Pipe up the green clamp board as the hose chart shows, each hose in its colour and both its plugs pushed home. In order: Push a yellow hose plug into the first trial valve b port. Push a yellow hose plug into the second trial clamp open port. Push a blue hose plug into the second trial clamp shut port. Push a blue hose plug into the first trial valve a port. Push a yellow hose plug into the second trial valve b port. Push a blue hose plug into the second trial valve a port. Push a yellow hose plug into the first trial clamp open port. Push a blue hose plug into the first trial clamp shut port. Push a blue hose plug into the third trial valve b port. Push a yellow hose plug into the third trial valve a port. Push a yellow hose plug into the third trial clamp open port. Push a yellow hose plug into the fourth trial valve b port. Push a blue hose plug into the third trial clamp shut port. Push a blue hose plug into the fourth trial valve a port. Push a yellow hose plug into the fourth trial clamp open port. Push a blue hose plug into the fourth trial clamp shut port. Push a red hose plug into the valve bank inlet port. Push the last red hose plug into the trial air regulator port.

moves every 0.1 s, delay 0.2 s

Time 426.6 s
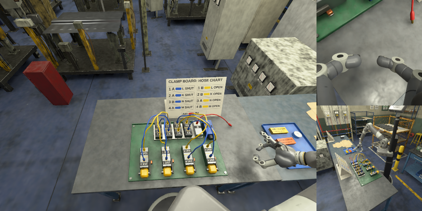C552 R640698315451577542563497578028t500473657i530625657m500525660r470624657e619565264 E539552

hold
R500499511500498499500
R499497523499496499500
R499497535498494498500
R499497542498492497500
R498498548498491496500
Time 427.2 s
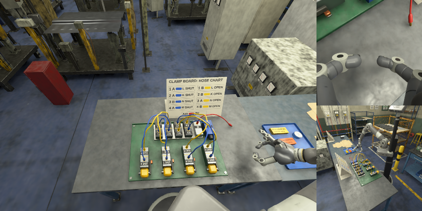C552 R640697322450577539559497580028t500473657i530625657m500525660r470624657e618567269 E539552

R498499551498491495500
R496500552498490495500
R495502551498490495500
R493505551498490494500
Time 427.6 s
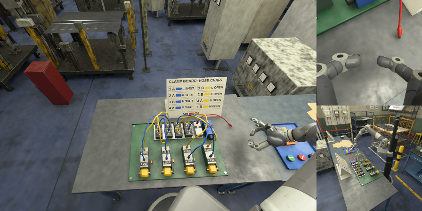C552 R640696343450582529547497588028t500473657i530625657m500525660r470624657e614575282 E539552

R491507550499490494500
R487511544499491495500
R485517536499492495500
R486522523500494496500
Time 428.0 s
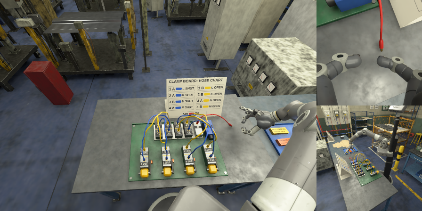C552 R636699365453586519532497595028t500473657i530625657m500525660r470624657e609588294 E539552

R489524512501497498500
R494522504
R498518501
R499510500
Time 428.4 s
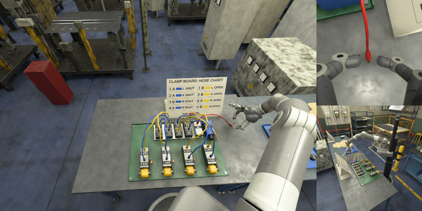C552 R631709374455588514524497597028t500473657i530625657m500525660r470624657e607598300 E539552

hold
hold
hold
hold
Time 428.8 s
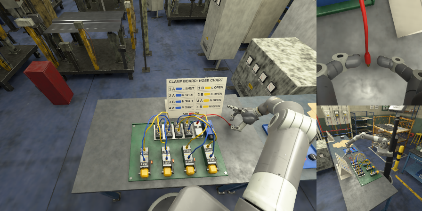C552 R630712374455588515525496597028t500473657i530625657m500525660r470624657e607599300 E539552

R500509500500501502500e500509501
R499517500501502503500
R499519500501502503500
R500514499501502503500
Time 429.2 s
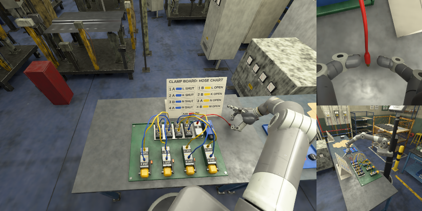C552 R630715374454587515526497597028t500473657i530625657m500525660r470624657e608602300 E539552

R500508499
hold
hold
R499500500500501500500
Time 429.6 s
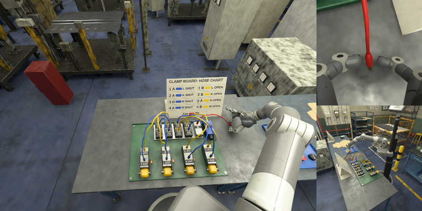C552 R630720374451586517528496596028t500473657i530625657m500525660r470624657e609606300 E539552

hold
hold
Rt500504500m500496500
Rt500505500m500495500
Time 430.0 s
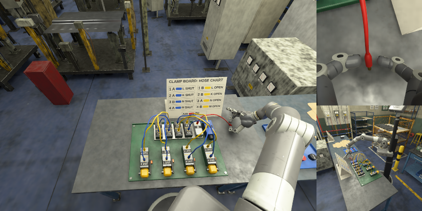C552 R630720374451586518529496596028t500473657i530625657m500525660r470624657e609606300 E539552

Rm500495500
Rt500503500m500495500
Rt500503500m500495500
Rm500495500
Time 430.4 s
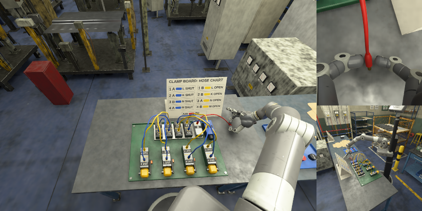C552 R630720374451586518529496596018t500478658i530625657m500519660r470624657e609606300 E539552

Rt500503500m500495500
Rt500504500m500495500
Rt500499500m500499500
Rt500506496i500497503m500489493r500498503
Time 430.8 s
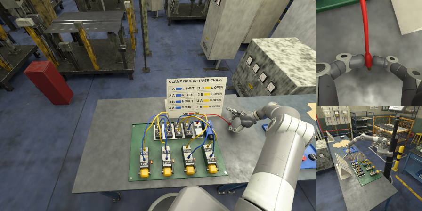C552 R630720374451586518529496596011t500480658i530625657m500514660r470624657e609606300 E539552

Rt500513492i500494505m500479486r500495504
Rt500518489i500493506m500472480r500493506
Ri500492506m500474482r500492506
R500498499t500518490i500492506m500473482r500492506
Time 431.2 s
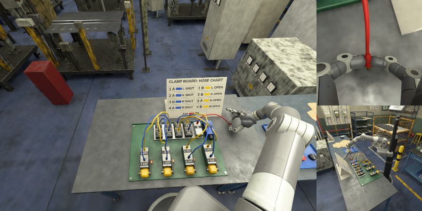C552 R630720374451586518529496596007t500482657i530620661m500511658r470620661e609606300 E539552

R500489497i500492506r500492506
R499478494501502502500i500492505r500492505
R497469490501506506500t500518489i500492505r500492505
R495466486502510509500i500492505m500472481r500492505
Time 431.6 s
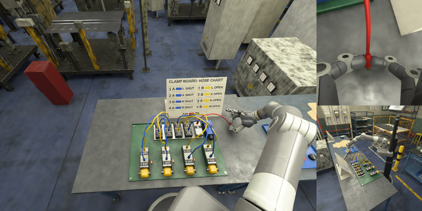C552 R630715372451585519530496595006t500482657i530610668m500512659r470611668e609601298 E539552

R492469486503512511500i500492505r500492505
R489474487504513511500r500492504
R485478490505514512500r500492504
R482480492505514512500e505476481
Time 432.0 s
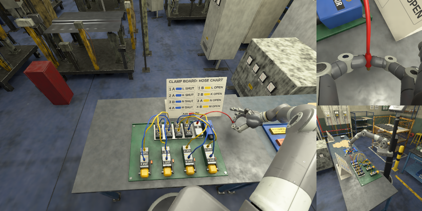C552 R627703368444578530544497590006t500482657i530602674m500512659r470602673e612589292 E539552

R478483493506513511500e503478483
R475484495507513511500
R472487497507513511500
R469489499508513510500
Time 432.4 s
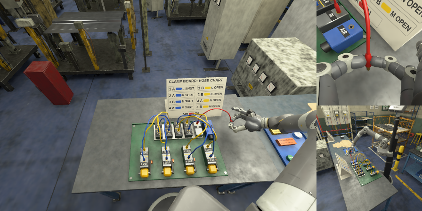C552 R616693365441563551565499576006t500482657i530600675m500512659r470596676e614575281 E539552

R465492503509513510500
R463495506510513509500
R461501510510512508500
R461507513509510506500
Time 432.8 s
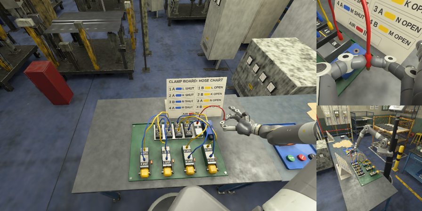C552 R602689367446546570579500562006t500483657i530600675m500511659r470596676e617571274 E539552

R468514514506507504500e506521509
R476518514504505503500
R485519511502503502500
R492516507
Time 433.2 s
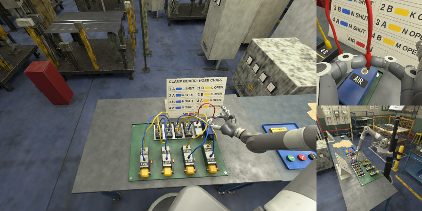C552 R588694373452535580586500552006t500483657i530599675m500511659r470596676e620579277 E539552

R497509503
hold
hold
hold
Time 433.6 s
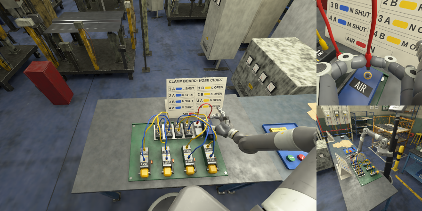C552 R586698375452534581586500551005t500483657i530599675m500511659r470596676e621584279 E539552

hold
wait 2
R502504496t500517490m500474482r500499500
R504509492t500515491m500476484
R503509495t500514492m500478486
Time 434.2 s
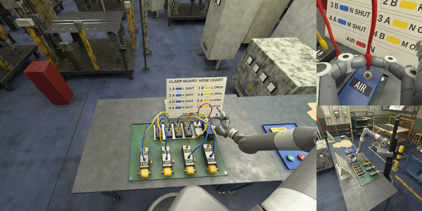C552 R586699374452535581586500551005t500483657i530599675m500511659r470595676e621584279 E539552

R501507500t500513493m500479487
R498505502t500512493m500480488
R498504502
Rm500481488
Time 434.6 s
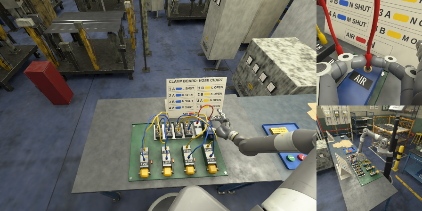C552 R587702373452534581586500551006t500483657i530599675m500512659r470594676e623587279 E539552

hold
hold
R501502498t500511494m500482489
R503501496
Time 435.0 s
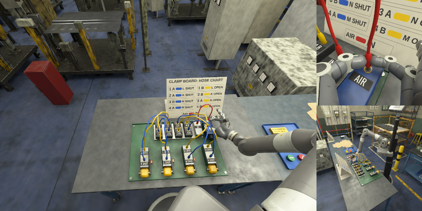C552 R586702374452534581586500551006t500483657i530599675m500512659r470594676e623588280 E539552

R503502495
R503503496
R502504498
R500505499
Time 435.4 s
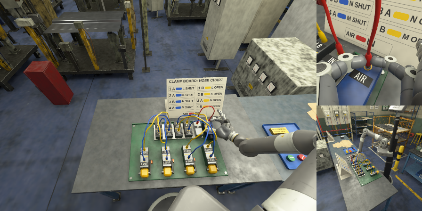C552 R587703372452534581586500551006t500483657i530599675m500512660r470594676e623588278 E539552

R500505499
R500504500
hold
hold
